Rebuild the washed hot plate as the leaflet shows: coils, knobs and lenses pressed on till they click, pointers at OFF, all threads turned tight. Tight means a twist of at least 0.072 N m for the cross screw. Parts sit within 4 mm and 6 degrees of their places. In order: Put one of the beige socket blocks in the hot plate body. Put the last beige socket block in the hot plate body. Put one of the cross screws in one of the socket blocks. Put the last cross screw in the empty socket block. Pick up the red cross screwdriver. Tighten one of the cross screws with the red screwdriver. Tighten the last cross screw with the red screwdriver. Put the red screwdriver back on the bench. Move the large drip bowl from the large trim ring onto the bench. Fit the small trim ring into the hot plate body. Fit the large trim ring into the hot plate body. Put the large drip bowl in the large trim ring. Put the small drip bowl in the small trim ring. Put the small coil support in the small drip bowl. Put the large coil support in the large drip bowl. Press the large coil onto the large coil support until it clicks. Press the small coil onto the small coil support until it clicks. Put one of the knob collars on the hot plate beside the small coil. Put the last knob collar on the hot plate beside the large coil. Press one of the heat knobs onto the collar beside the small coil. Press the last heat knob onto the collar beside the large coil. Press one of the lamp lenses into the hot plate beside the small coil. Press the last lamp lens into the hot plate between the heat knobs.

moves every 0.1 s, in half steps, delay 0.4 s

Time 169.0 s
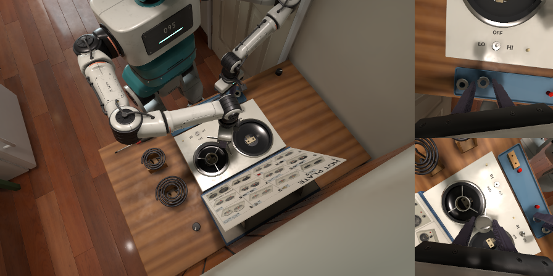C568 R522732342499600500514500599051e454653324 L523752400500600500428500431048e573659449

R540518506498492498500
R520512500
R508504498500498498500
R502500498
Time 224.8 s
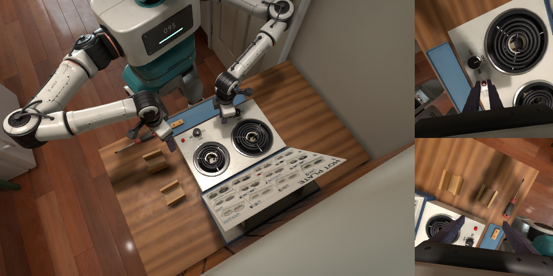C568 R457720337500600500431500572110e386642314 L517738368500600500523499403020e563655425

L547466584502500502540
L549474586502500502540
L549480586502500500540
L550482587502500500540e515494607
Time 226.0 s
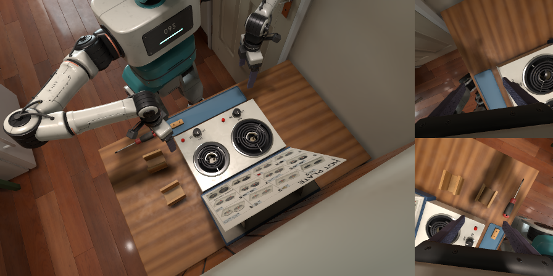C568 R457719337500600500431500572110e386643314 L541720412500600499523499403110e574648479

hold
hold
hold
hold
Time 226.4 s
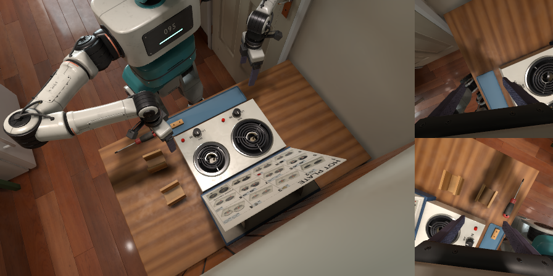C568 R457720337500600500431500572110e386643314 L542720414500600500523500403110e573648482

hold
hold
hold
hold
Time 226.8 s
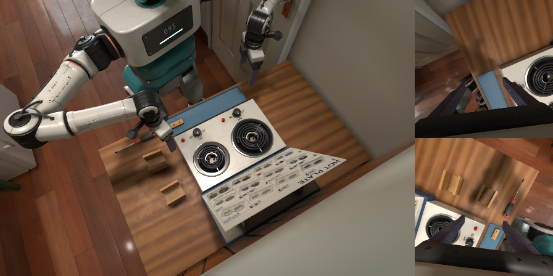C568 R457720337500600500431500572110e386643314 L542720414500600500523500403110e574648482

hold
hold
hold
hold
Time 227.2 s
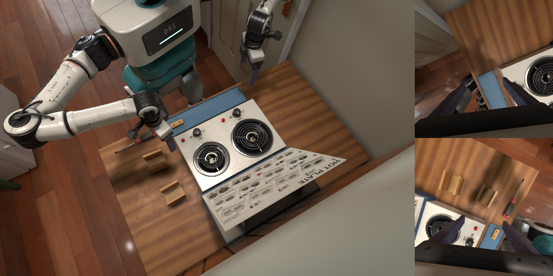C568 R457720337500600500431500572110e386643314 L542720414500600500523500403110e574648482

done
